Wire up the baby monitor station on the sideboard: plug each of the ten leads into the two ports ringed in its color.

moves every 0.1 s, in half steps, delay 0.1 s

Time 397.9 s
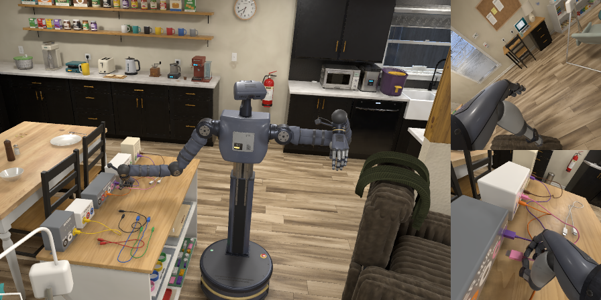C525 R346795730467594499529511595000t517536606i519553608m506544567r490541560l479540555e432756727 L633684619500600500515500599096t515512623i521394624m504394625r487393622l472396602e671686695

R487500502
R493500500
hold
hold
hold
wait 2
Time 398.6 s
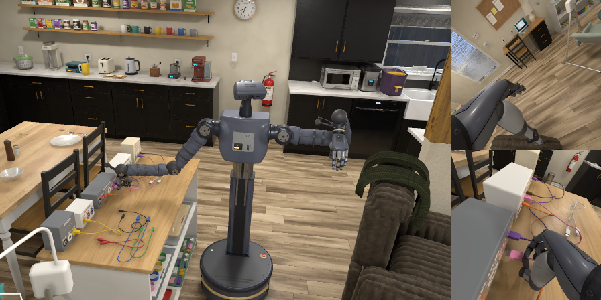C525 R343795730467594499529511595000t517536606i519553608m506544567r490541560l479540555e430754726 L633684619500600500515500599096t515512623i521394624m504394625r487393622l472396602e671686695

hold
R495500503
R492500506
R491498504
R492498503
R494498502
R494500502
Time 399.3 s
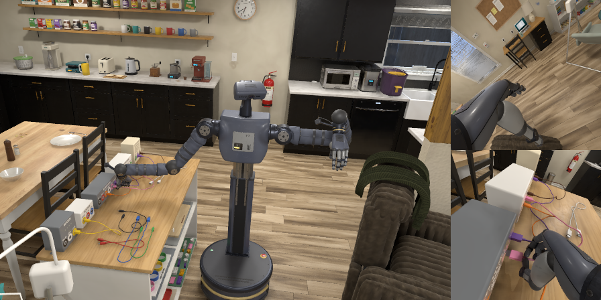C525 R341795731467594499529511595000t517536606i519553608m506544567r490541560l479540555e428753726 L633684619500600500515500599096t515512623i521394624m504394625r487393622l472396602e671686695

R493500500
R491500501
hold
hold
Rt502504499i501496498r500500499l500500499
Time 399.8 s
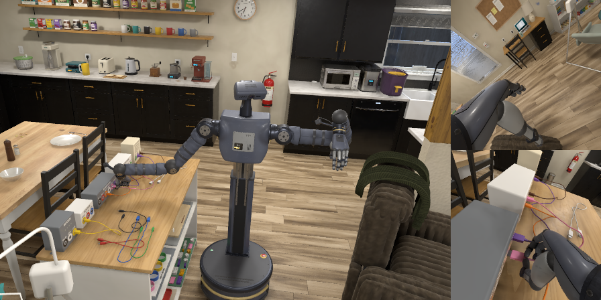C525 R340795731467594499529511595000t516536606i519553608m506544567r490541560l479540555e427752726 L634685619500600500515500599096t515512623i521394624m504394625r487393622l472396602e671686695

Rm500500499
R496500501t502506498i501495497m500501498r500501498l500501498
R491500501t502509496i501492495r500501498
R486498500t502510495i501491494m500501497r500501498l500501498
R483498499i502491495r500501498
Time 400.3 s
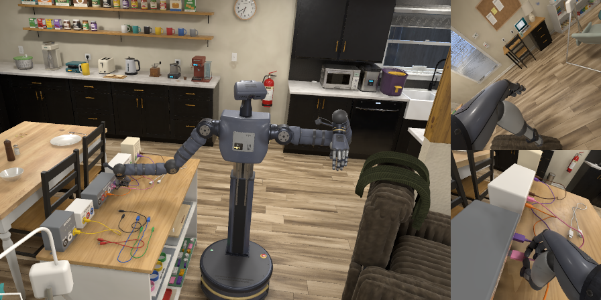C525 R340795731467594499529511595000t516537606i519553608m506545566r490542558l478541553e427752726 L634685619500600500515500599096t515512623i521394624m504394625r487393622l472396602e671686695

R480498499m500500498
R477496498499500503500l500500499
R478496500r500500499
R477496501
R473496503
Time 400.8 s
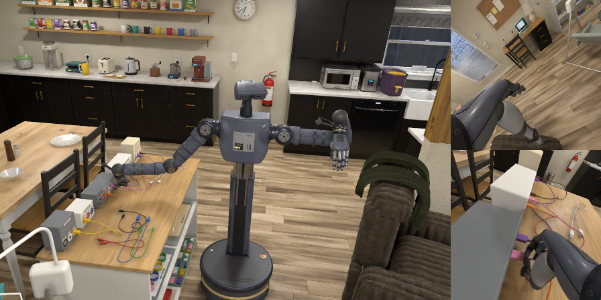C525 R338795731467594499530511595000t515538606i519553608m506545563r490543556l478541551e425750725 L634685618500600500515500599096t515512623i521394624m504394625r487393622l472396602e671686695

hold
R475498502
R485500503
R498500504
R504500502
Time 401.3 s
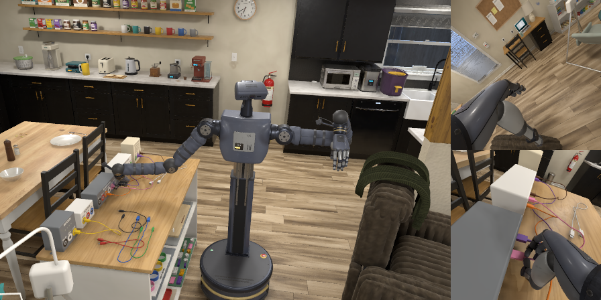C525 R338795731466594499529512595000t515538606i519553608m506545563r490543556l478541551e425750725 L634685619500600500515500599096t515512623i521394624m504394625r487393622l472396602e671686695

R507500503
R507500500
Rm500500499
Ri502491495
hold
hold
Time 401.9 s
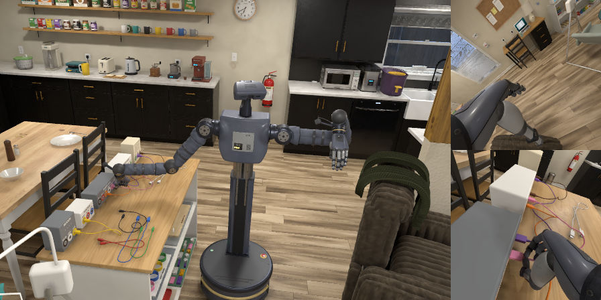C525 R339795731466594499529512595000t516537607i519552608m506545562r490543556l478541551e426751726 L633684619500600500515500599096t515512623i521394624m504394625r487393622l472396602e671686695

R502500499t502507496i501496496m500500502r500499502l501500501
R501500497t502500499i500505499m500499505r500499504l501499503
Rt502494501i499511500m500499510r500499506l501498507
Rt501494500i498511500m500499506r500499505
R503496501t500494501r500500502
R506492501t500498500m500500502r500500502l500500502
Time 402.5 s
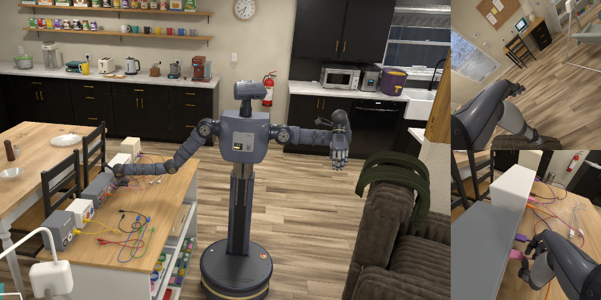C525 R339795731466594499529512595005t518533607i518561607m506543571r490541562l479539557e426751725 L633685619500600500515500599096t515512623i521394624m504394625r487393622l472396602e671686695

R510482501i500500501r500500502l500500502
R517472496m500500502
R528464491i500499500m500500502r500500502e514510510
R539462484r500499501
R547464469502498499500r500499501
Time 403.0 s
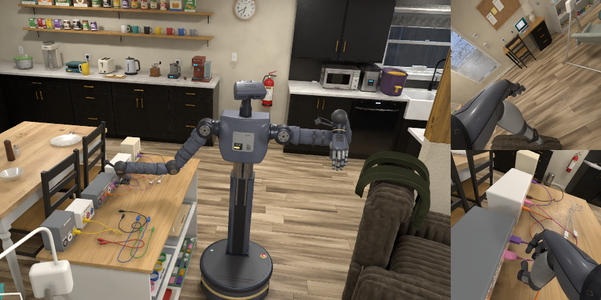C525 R343789730466594499529512595008t518531607i518563608m506543573r490541565l478539560e429753727 L633684619500600500515500599096t515512623i521394624m504394625r487393622l472396602e671686695

R550468453503496498500
R548478435505494497500e530518454
R544488421507492496500e536516424
R539494417507492496500e535510412
R534496420505492497500e534504417
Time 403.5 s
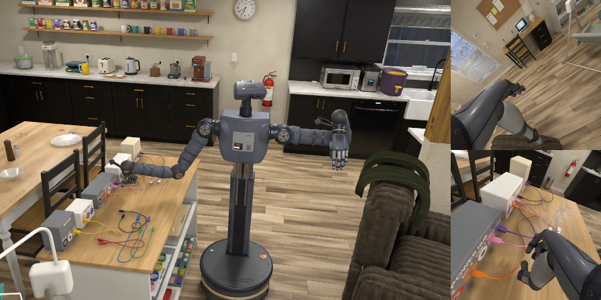C525 R355782716468595501525508596008t518531607i518563608m506543574r490540566l478539560e437758718 L633684619500600500515500599096t515512623i521394624m504394625r487393622l472396602e671686695

R528498434503494498500e534498425
R525498443504496499500e533494430
R522498450504496499500e529492438
R520498451503494498500e527490446
R519498452503494498500e525488450
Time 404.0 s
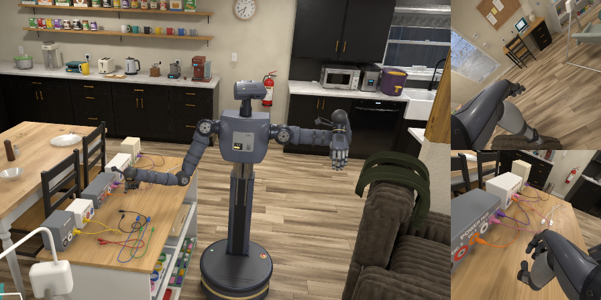C525 R363781699469595503520503598008t518531607i518563608m506543574r490540566l478539560e446757699 L633684619500600500515500599096t515512623i521394624m504394625r487393622l472396602e671686695

R520500453503496498500e522488454
R517500460503496498500e518490466
R514498467
R511498476503498501500
R507500486
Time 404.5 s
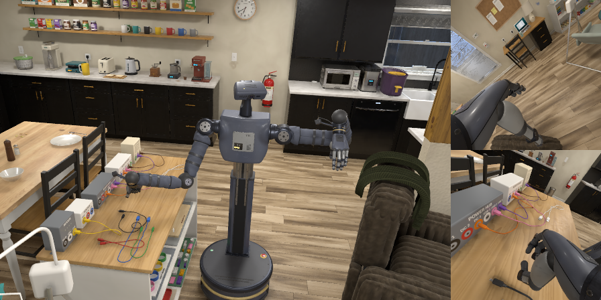C525 R368781688471596505516500599008t518531607i518563608m506543574r490540566l478539560e451754689 L633684618500600500515500599096t515512623i521394624m504394625r487393622l472396602e671686695

R503500493
hold
hold
hold
B503500500
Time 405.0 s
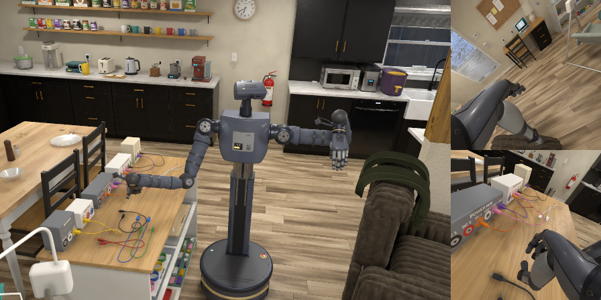C525 R369781686471595505516499599008t518531607i518563608m506543574r490540566l478539560e451754688 L633685619500600500515500599096t515512623i521394624m504394625r487393622l472396602e671686695

B510500500
B522500500
B534500500
B545500501
B553500501
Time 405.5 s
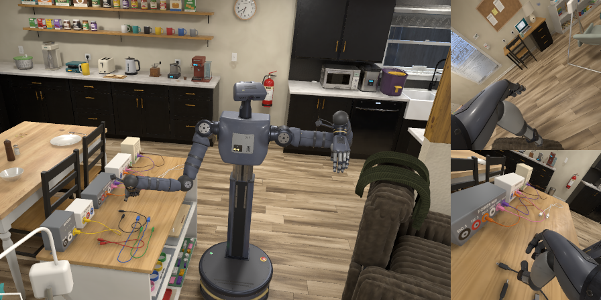C525 R367780676471595505516500599008t518531607i518563608m506543574r490540566l478539560e450754680 L632684609500600500515500599096t515512623i521394624m504394625r487393622l472396602e670686687

B560500501
B564500501
B566500501
B566500501
B565500501
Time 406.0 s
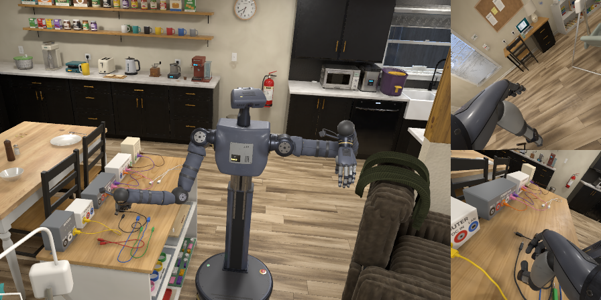C525 R363781642471595505515499599008t518531607i518563608m506543574r490540566l478539560e446754648 L627684576500600500514500599096t515512623i521394624m504394625r487393622l472396602e665686656

B561500501
B554500501
R501500504 B545500501
B535500501
B525500500
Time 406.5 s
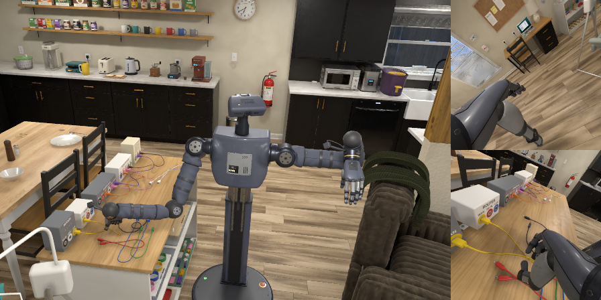C525 R359781612471595505515499599008t518531607i518563608m506543574r490540566l478539560e441754617 L623685546500600500514500599096t515512623i521394624m504394625r487393622l472396602e661686626

B513500500
R501498504
hold
hold
hold
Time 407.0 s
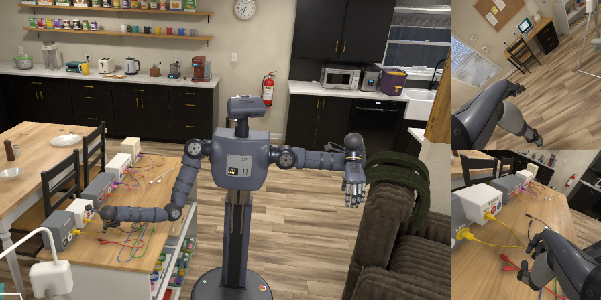C525 R358781608471595505515499599008t518531607i518563608m506543574r490540566l478539560e441754611 L623684543500600500514500599096t515512623i521394624m504394625r487393622l472396602e660686619

hold
hold
hold
hold
R483514499t500499500i500501500e492490488
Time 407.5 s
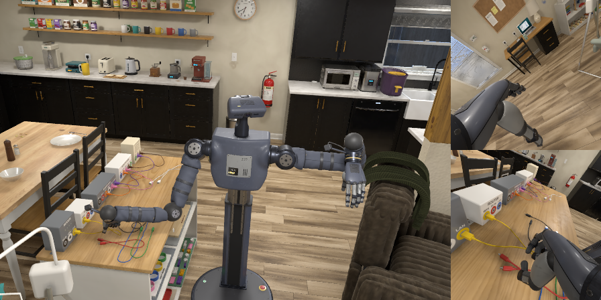C525 R358781608471595505515499599008t518531607i518563608m506543574r490540566l478539560e441754611 L623685543500600500514500599096t515512623i521394624m504394625r487393622l472396602e660686619

R463532495e482480481
R451542491i500501500
R448546491
R453544495498500501500
R465544502
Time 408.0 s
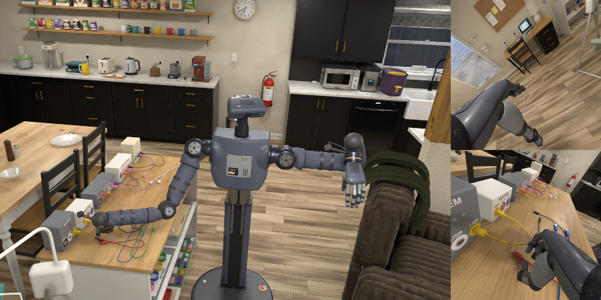C525 R348790607471596505515499599009t518530607i518564608m506543574r490540566l478539560e434750608 L623685542500600500514500599096t515512623i521394624m504394625r487393622l472396602e660686619

R481540508
R493534514
R504524524
R508516531
R508516523
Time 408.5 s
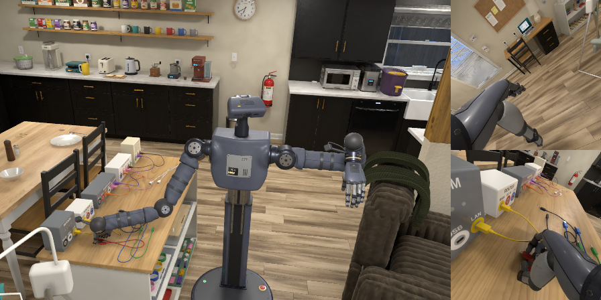C525 R344799610471595505515500599009t518530607i518564608m506543574r490540566l478539560e430749611 L623685543500600500514500599096t515512623i521394624m504394625r487393622l472396602e660686619

R505518511
R507518503
R512514497
R517508493
R522504493
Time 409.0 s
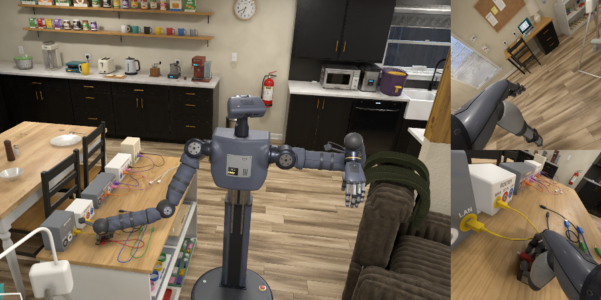C525 R347803612470595504515500599009t519530607i518564608m506543574r490540566l478539560e432752613 L623684543500600500514500599096t515512623i521394624m504394625r487393622l472396602e660686619

R520504494
R517504493t498499500
R511504495
hold
Rt497499500
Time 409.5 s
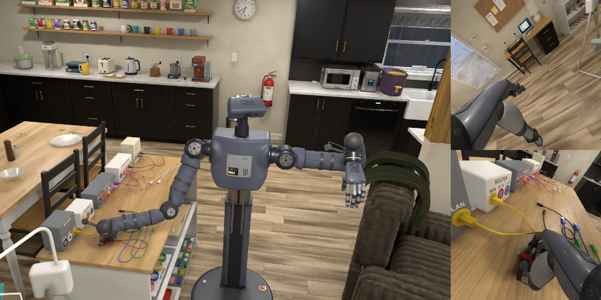C525 R350803611470595504515500599009t519530606i518564608m506543574r490540566l478539560e436753612 L623685543500600500514500599096t515512623i521394624m504394625r487393622l472396602e660686619

hold
hold
hold
Rr500500501
hold
Rt498499501
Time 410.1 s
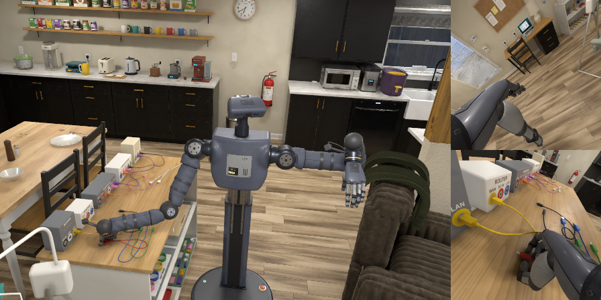C525 R350803611470595504515500599010t518529606i518564608m506543574r490540566l478539560e436753612 L623685543500600500514500599096t515512623i521394624m504394625r487393622l472396602e660686619

Rr499500500
Rt498503501i500496500
Rt499504500i500495500
Rt500504500
Rt500503500i501495500r501500500
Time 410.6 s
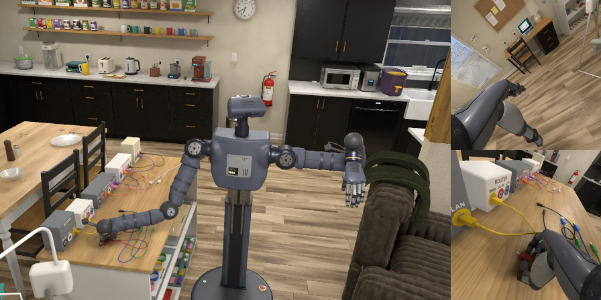C525 R350803611470595504515501599007t518531606i518562608m506543574r490540566l478539560e436753612 L623685543500600500514500599096t515512623i521394624m504394625r487393622l472396602e660686619

Ri501495500
Rt499502500i501495500
Rt499500499i500498499
Rt499504498i500495497m500500498r500500498l501500498
R500502500m500500497r500500497
